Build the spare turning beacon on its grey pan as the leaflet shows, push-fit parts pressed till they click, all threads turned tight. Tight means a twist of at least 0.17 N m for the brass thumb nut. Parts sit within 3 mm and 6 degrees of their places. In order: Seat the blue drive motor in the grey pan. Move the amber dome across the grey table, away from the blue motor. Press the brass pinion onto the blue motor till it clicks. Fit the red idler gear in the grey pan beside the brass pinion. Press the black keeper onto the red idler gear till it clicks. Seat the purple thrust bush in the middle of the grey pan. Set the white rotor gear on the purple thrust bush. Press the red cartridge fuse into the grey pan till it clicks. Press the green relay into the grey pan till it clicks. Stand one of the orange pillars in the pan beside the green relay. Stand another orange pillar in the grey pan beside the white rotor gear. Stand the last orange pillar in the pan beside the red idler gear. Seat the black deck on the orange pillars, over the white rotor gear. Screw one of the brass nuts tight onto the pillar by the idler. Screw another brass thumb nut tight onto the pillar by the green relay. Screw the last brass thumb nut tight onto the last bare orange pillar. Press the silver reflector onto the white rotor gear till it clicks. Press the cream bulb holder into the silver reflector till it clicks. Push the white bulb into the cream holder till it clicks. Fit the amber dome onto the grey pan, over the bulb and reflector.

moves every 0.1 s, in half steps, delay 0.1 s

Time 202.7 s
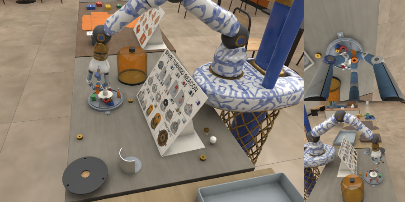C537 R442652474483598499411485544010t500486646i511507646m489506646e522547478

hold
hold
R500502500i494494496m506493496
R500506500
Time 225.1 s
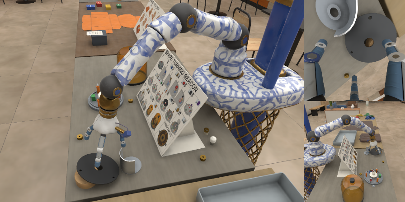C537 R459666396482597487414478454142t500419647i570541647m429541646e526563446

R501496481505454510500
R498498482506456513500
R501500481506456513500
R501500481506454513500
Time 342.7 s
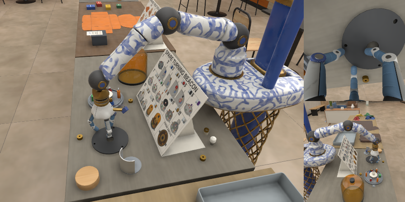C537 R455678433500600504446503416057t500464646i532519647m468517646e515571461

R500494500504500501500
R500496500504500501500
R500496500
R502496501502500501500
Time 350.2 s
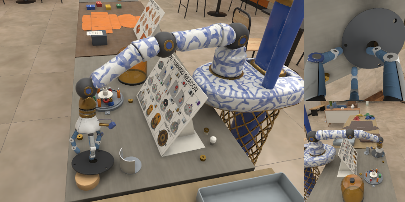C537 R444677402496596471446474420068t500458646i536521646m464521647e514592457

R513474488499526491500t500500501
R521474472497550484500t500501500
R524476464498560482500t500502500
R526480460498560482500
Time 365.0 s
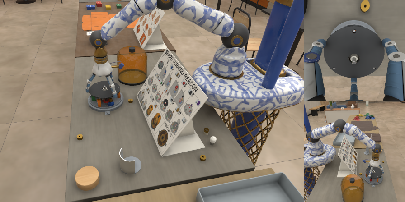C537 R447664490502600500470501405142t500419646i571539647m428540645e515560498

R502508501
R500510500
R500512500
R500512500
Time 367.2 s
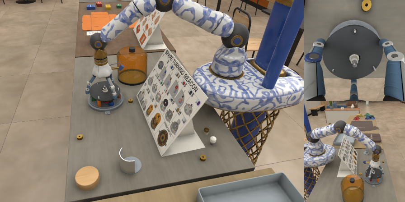C537 R447667490502600500471501404142t500416646i568536648m425541645e514562498

R500490500m494505495
R500476500t500496497i506505495m497503497
R500464500499488502500
R501458498499474502500i499500501
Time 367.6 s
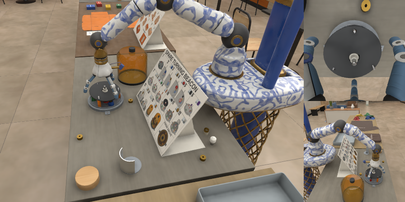C537 R447664490502600500472501404142t500406639i581546639m419546640e516559498

R503466499499456502500t500501501
R503482499499444502500
R499490497499442502500
R501492498499452502500
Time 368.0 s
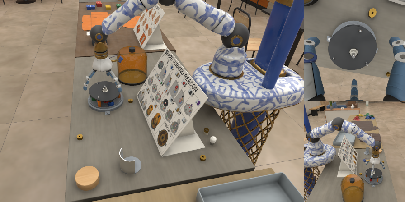C537 R448658490500600500501500400142t500407640i581547640m419547640e517556500

R501494498499466502500
R501496498499478502500
hold
hold
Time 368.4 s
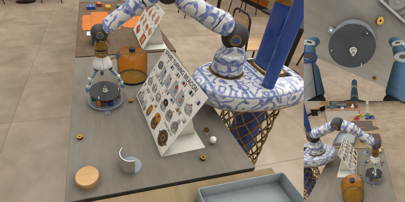C537 R447657490499600500528500404142t500407640i580546640m419547640e518555502

Rt500503502i497498502m502499502
R500500500500500500500t500508505i492495505m507496505
Rt500512506i489494506m510494507
R500498500500498500500t500511504i490494504m511494505
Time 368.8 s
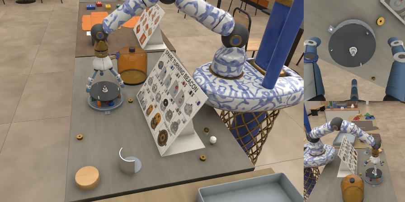C537 R447657489499600500529500404142t500410642i578545642m421545641e518555502

Rt500508502i492495502m510494503
Ri491495501m509495501
Rt500503500i489494500m510494500
R500500500500498500500t500504500i489494500m510494500
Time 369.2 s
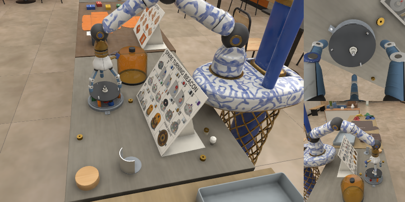C537 R447657489499600500530500405136t500422646i565537646m435538647e518555502

Rt500508500i496498500m504498500
R500500500500498500500t500510500i497498500m504498500
Rt500510500
Rt500500501i492496501m507496501
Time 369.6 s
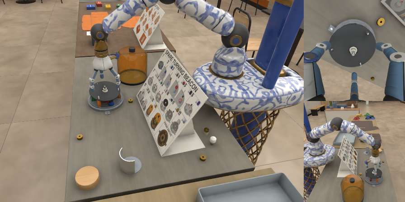C537 R447657489499600500531500405117t500431647i556533647m443533647e518555503

R502500501500498500500t500498500i499500500m501499500
Rt500502500
Rt500507500i494496500m507496500
R500500500500498500500t500502500i501500500m499501500
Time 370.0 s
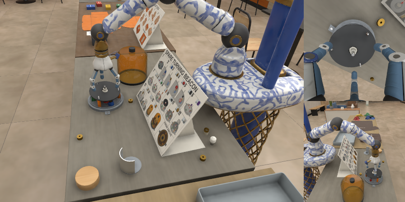C537 R448657490499600500532500405110t500434647i553531647m446531647e518555503

Rt500501500i502501500
hold
hold
R500504500
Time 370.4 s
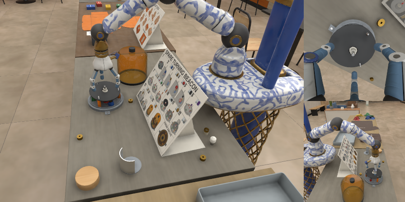C537 R448657490499600500533500406108t500437647i553531647m446531647e518555503

R500508500
R500508500
R500508500
R500508500
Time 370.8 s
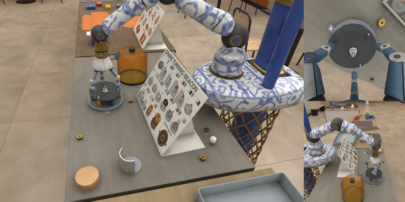C537 R448658490499600500533500406109t500437647i554531647m445532647e518556503

R500510500
R500510500
R500508500
R500506500
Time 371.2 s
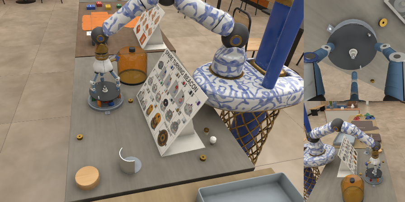C537 R448660490499600500533500406109t500437647i554531647m445532647e517557503

R500506500
R500506500
R500504500
R500504500
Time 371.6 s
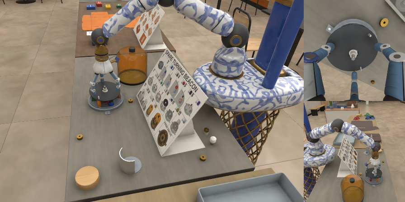C537 R447662490499600500533500406109t500437647i554531647m445532647e517558503

R500504500
R500504500
R502506501
R502508501
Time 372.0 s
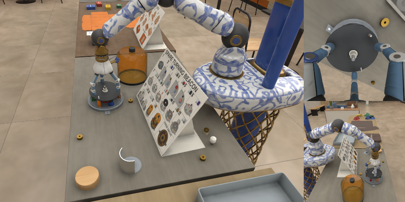C537 R447662490499600500533500406109t500437647i554531647m445532647e516558502

R500510500
R500510500
R500510500
R500510500
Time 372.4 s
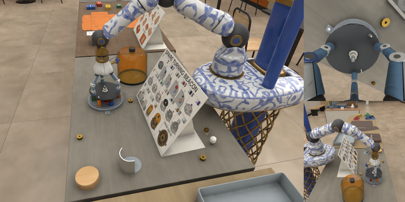C537 R447663490498600501533501406110t500437647i554531647m445532647e516558502

R500510500
R500510500
R502508501t500501499m500500499
R502510501
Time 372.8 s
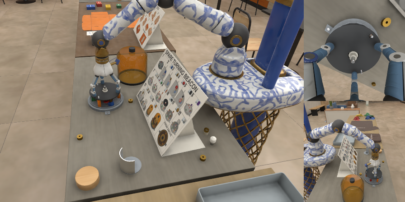C537 R447664489498600501533501406110t500436647i554531647m445532647e516559502

R502510501t500501500
R500510500
R500510500
R500512500
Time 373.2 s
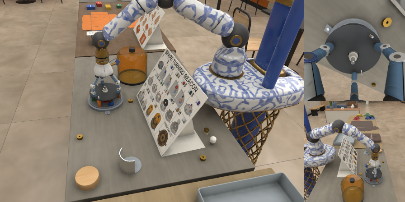C537 R447665489498600500533501406110t500436646i554531647m445532646e516559502

R502514501
R502514501t500502501
R502516501m500500501
R503518499
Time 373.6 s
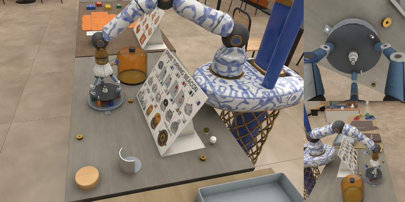C537 R447665490500600500533500406110t500436646i554531646m445532646e515560502

R503520499i500500501m501500501
R502522501
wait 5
Rt500503501i501500502
hold
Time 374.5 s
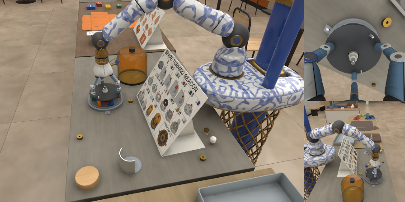C537 R447665490499600500533500406110t500436647i555531646m445532646e515560502

hold
R503522499t500503500
hold
hold
R503504499
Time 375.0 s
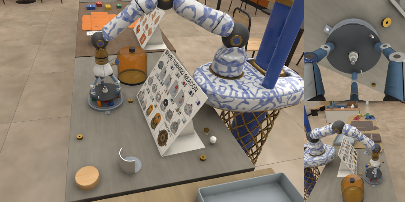C537 R447665490500600500533500406110t500437647i554531647m445532647e515561502

R503486499
R500468500i501501500m502500500
R500456500t500499500m501500500
R500464500t500498500i499500499m499500500
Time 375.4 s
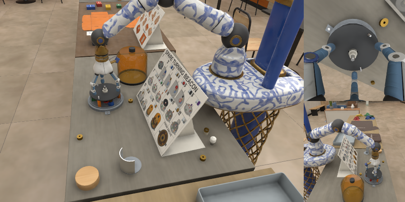C537 R448660489499600500533500406108t500439647i555532648m446532647e517557502

R500478500m499500500
R499488502
Rt500499500
R500500500
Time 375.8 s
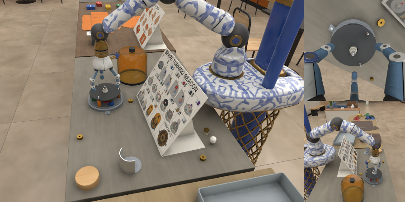C537 R448656490499600500533500406109t500438647i554531647m446532647e518555503

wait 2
Rt500497500i503501500m497501500
Rt500491501i508505501m492504501
Rt500486501i511506501m489506501
Rt500487500i511506500m489506500
Ri509505499m491505499
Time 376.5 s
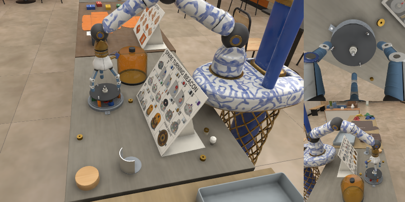C537 R448656489499600500533500406128t500428648i562536648m438536648e518555503

Rt500494499
Rt500496499
Rt500499500
Rt500504500i497499500m503499500
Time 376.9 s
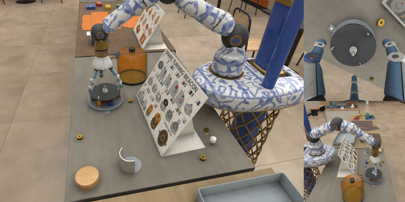C537 R448657489499600500533500406142t500417647i571541647m429541647e518555503

R498500493t500510500i492496500m508496500
R495500485497500501500t500511500i490494500m510494500
R491498473497502503500t500510500i491494500m509495500
R490498464497502503500t500507500i491494500m509495500
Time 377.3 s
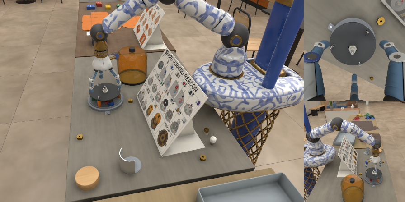C537 R447657488499600499533500406130t500427647i563537647m437537647e518555502

R488496457497504503500t500506500i491495500m509495500
R486496456496504505500t500505500i491495500m509495500
R486496458496504505500t500506500i491495500m509495500
R488498457496504505500t500507500i490495500m509494500
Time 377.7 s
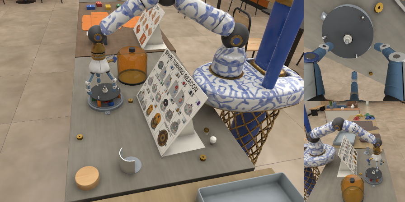C537 R444656479496600497531498405107t500436647i552530647m448530647e517556498

R489498455496504505500t500508500i490495500m509494500
R486498456497504503500t500508499i490494498m510494498
R486500456497504503500t500508499i490494493m510494494
R486502456496504505500t500508500i490494490m511494490
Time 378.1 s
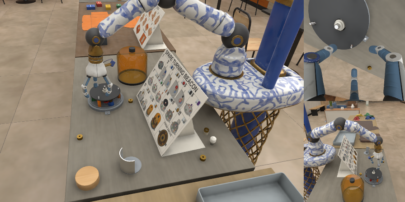C537 R441655470493600494528496404083t500445647i541524647m459523647e516558494

R486502456496504505500t500508500i489494488m511494488
R488504457496502505500t500511494i496498494m504498494
R486506456496504505500t500512490i497498496m503498496
R488506457496504505500t500511488i498499498m502499498
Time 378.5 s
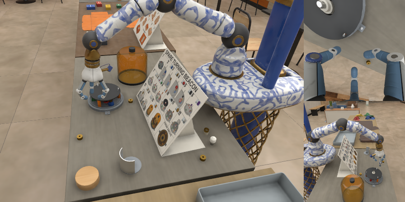C537 R438656459489599492525495403054t500459643i528516634m472516635e514561488

R488508459496504505500t500509495
R486510458497504503500t500504502i494496497m506497497
R486510458497504503500t500498502i500499500m501500500
R488510457496502505500t500501496
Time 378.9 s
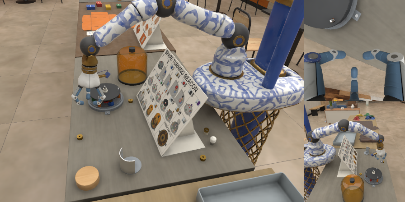C537 R435658451487599490522493403043t500469637i525515632m474515632e513564484

R489514460494504504500t500501497i499500500m501499500
R488514459494504504500t500505497i493497497m507496497
R488516459496504505500t500499499i500501500m500500499
R488516457496502505500t500500498i503502501m497502501
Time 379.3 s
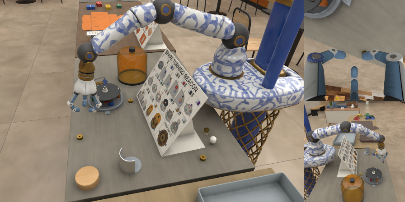C537 R432661442484598487520490403039t500470634i523513631m477513632e512569479

R488516459497502503500t500499499
R488516459497504503500
R487518461496504505500
R487520461496504505500
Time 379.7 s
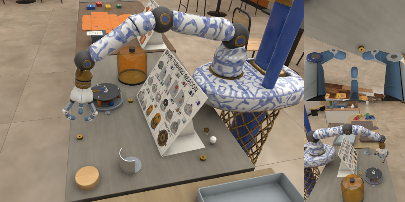C537 R429664433481597485518489402043t500470632i525515632m475515632e511575473

R488522463496504505500
R490526464497502503500
R493530474497502503500
R496534483
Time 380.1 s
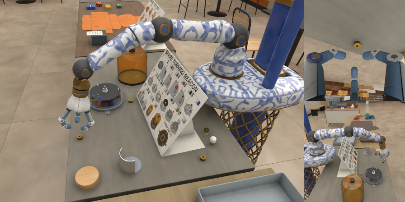C537 R427669425478596483516486402044t500469633i526515632m474515632e511584468

R498526493
R499516497
hold
hold
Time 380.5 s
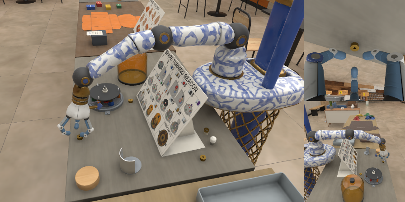C537 R426675422477596482516486402044t500470633i526515632m474515632e511590466

R500500500
hold
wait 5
R500502500
R500506500
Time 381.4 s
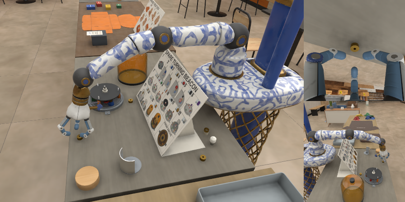C537 R426675422477596482516486402044t500469633i526515632m474515632e511590466

R500510500
R500510500
R500510500
R500510500
